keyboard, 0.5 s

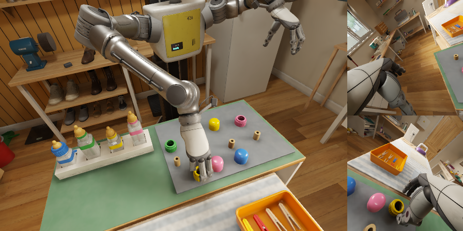R 41 499 314, 0 100 0, 16 0 -99, 60, tips 12 13 134, 26 89 135, 7 89 135, -11 44 71. L 414 318 738, 0 100 0, -67 0 74, 104, tips 9 10 133, 25 -112 135, 7 -113 135, -11 -113 131. Base. Camera 1413, -6 66 74, 100 9 0

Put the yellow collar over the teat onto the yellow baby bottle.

R> f39 w1 x22 thumb 2 12 0 index 0 -12 0 middle 0 -13 1
